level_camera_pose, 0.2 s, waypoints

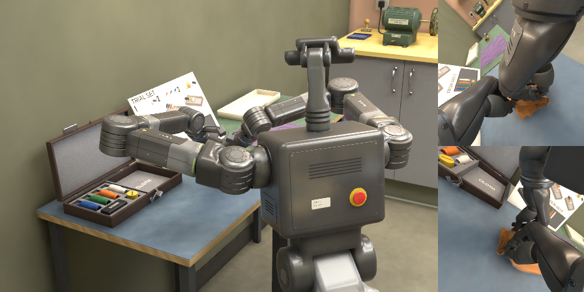R 16 810 1776, 0 100 1, -73 0 69, 0, tips 15 40 125, 21 52 126, 4 49 125, -13 47 122, -28 49 109. L -36 809 1820, 0 100 0, -52 0 -85, 0, tips 15 -50 122, 23 -58 126, 5 -37 117, -10 -43 56, -22 -41 51. Base. Camera 862, -1 37 93, 100 2 0
R504703694500600501427500569000t500500500i500500500m500500500r500500500l500500500 L491702705500600500448500415000t500500500i500500500m500500500r500500500l500500500 B500500500

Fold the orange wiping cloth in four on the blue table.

R505706693501600501427500569000t506544474i497476488m501490494r500501500 L491707704t505468479i496524489m500503498
